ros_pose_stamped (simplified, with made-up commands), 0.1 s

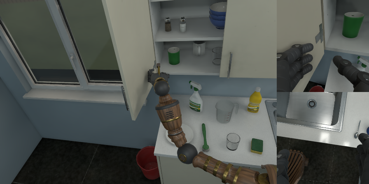R 419 -370 1253, 41 1 -91, 22 -97 9, 126, tips 0 -75 145, 23 74 147, 0 74 147, -23 74 147. L 605 760 1462, 91 28 -31, 25 -96 -13, 38, tips 0 29 145, 23 -27 147, 0 -27 147, -23 -27 146. Camera -411 510 2221, 72 28 -64, 23 -96 -15
right_pose: {position: {x: 0.4186, y: -0.3702, z: 1.2530}, orientation: {x: 0.970, y: 0.118, z: 0.210, w: 0.021}}
right_gripper: {position: 0.1261}
right_thumb: {thumb_x: 0.0000, thumb_y: -0.0753, thumb_z: 0.1451}
right_index: {index_x: 0.0230, index_y: 0.0736, index_z: 0.1467}
right_middle: {middle_x: 0.0000, middle_y: 0.0736, middle_z: 0.1467}
right_ring: {ring_x: -0.0230, ring_y: 0.0736, ring_z: 0.1467}
left_pose: {position: {x: 0.6054, y: 0.7595, z: 1.4619}, orientation: {x: -0.807, y: -0.063, z: -0.574, w: 0.127}}
left_gripper: {position: 0.0384}
left_thumb: {thumb_x: 0.0000, thumb_y: 0.0288, thumb_z: 0.1453}
left_index: {index_x: 0.0230, index_y: -0.0266, index_z: 0.1467}
left_middle: {middle_x: 0.0000, middle_y: -0.0272, middle_z: 0.1465}
left_ring: {ring_x: -0.0230, ring_y: -0.0271, ring_z: 0.1464}

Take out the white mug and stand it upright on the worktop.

right_pose: {position: {x: 0.4190, y: -0.3705, z: 1.2528}, orientation: {x: 0.970, y: 0.118, z: 0.210, w: 0.021}}
left_pose: {position: {x: 0.6075, y: 0.7649, z: 1.4604}, orientation: {x: -0.808, y: -0.052, z: -0.575, w: 0.119}}
left_gripper: {position: 0.0389}
left_thumb: {thumb_x: 0.0000, thumb_y: 0.0292, thumb_z: 0.1454}
left_index: {index_x: 0.0230, index_y: -0.0269, index_z: 0.1468}
left_middle: {middle_x: 0.0000, middle_y: -0.0275, middle_z: 0.1467}
left_ring: {ring_x: -0.0230, ring_y: -0.0269, ring_z: 0.1472}
